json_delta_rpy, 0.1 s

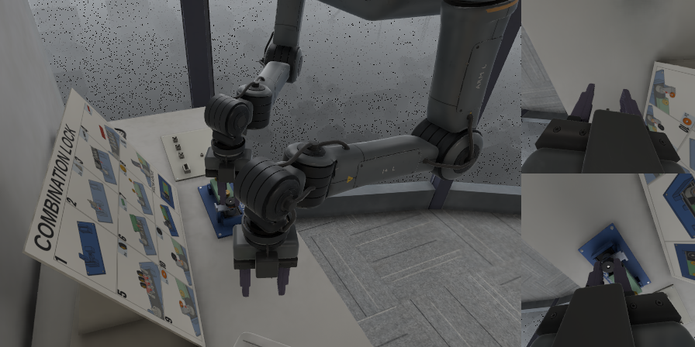R 322 42 68, 1 1 -100, 90 -43 0, 22. L 348 300 90, 0 0 -100, 95 -32 0, 49. Base. Camera 495 633 595, -31 -74 -60, -93 37 2

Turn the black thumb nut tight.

{"right": {"position": {"x": -0.1, "y": 0.0, "z": 0.0}, "rotation": {"roll": 0.0, "pitch": -0.4, "yaw": -2.0}, "grip": 0.15}}
